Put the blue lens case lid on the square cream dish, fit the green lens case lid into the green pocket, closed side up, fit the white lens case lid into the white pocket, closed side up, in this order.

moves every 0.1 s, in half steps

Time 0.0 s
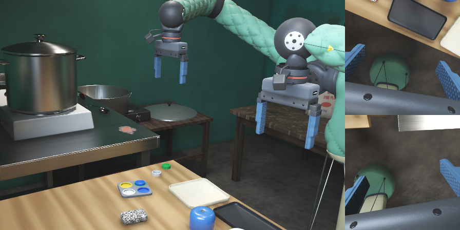C516 R502565576500600500430500571110e551501693 L565571451500600500430500571110e685533413

R504496500 L503498499500500500460
R504496500 L491502506500500500460
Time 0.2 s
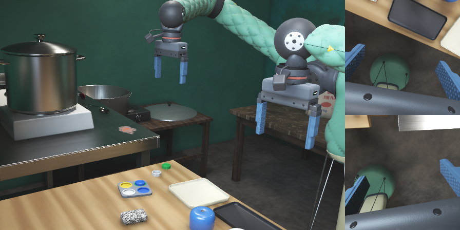C516 R502565576500600500430500571110e551501693 L564571450500600500430500571110e685533413

L475508517500500500460
L453518530500500500460
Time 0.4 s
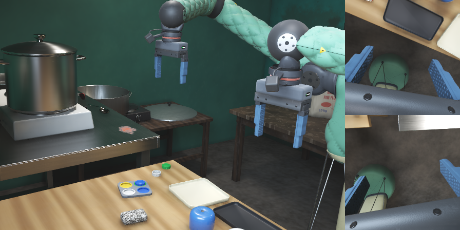C516 R502565576500600500430500571110e551501693 L561572453500600500430500571076e681534414

L432526540500500500460
L421532547499500502476e410516542
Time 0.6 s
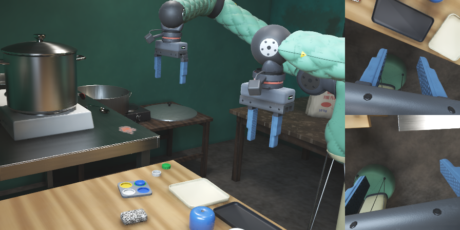C516 R502565576500600500430500571110e551501693 L552576458501600500430500571045e674535417

L420532549e409514547
L421530547e410520550
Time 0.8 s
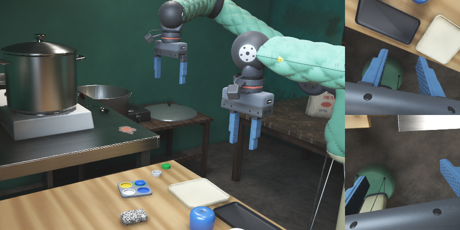C516 R502565576500600500430500571110e551501693 L543580463501600500430501571045e665536422

L422530545e409522554
R504496500 L422532545e412524558
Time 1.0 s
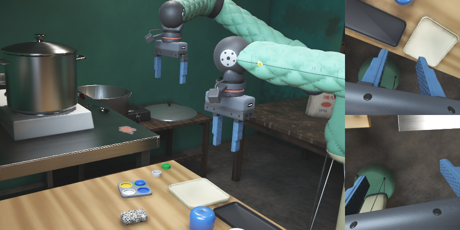C516 R502565576500600500430500571110e551501693 L534583468501600500430501571045e656537427

L423532548e414528562
L420532549e411526570
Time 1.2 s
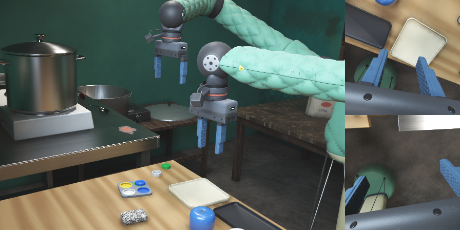C516 R502565576500600500430500571110e551501693 L525587474501600500430500571045e648540433

L419532546e410526576
L421532547e412530580
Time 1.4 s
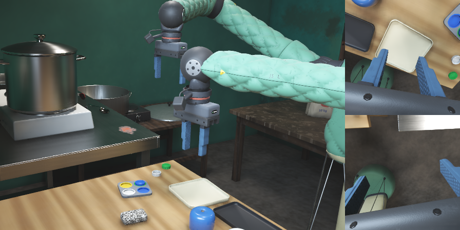C516 R502565576500600500430500571110e552501693 L516591479501600500430501571045e640541441

L421532547e415528586
L420532549
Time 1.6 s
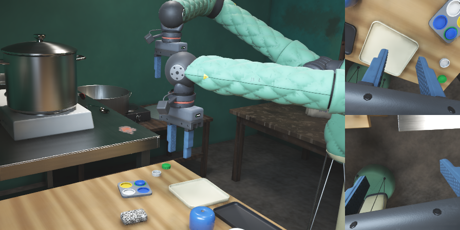C516 R502565576500600500430500571110e552501693 L507595484501600500430500571045e632544449

L421530547
L421534547
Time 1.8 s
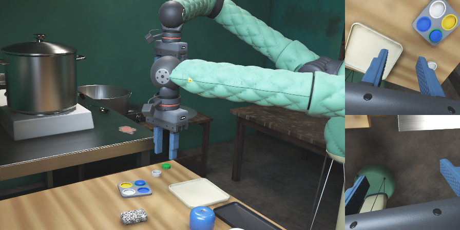C516 R502565576500600500430500571110e552501693 L498599489501600500430500571045e624546458

L422540545
L436544538e433538614
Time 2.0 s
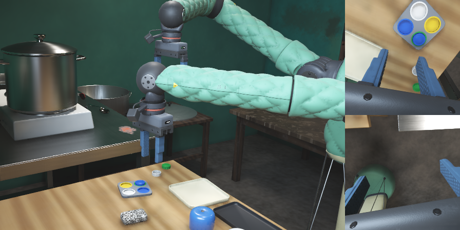C516 R502565576500600500430500571110e552500693 L489604494501600500430500571045e616550469

L454548528e447536599
L473542516
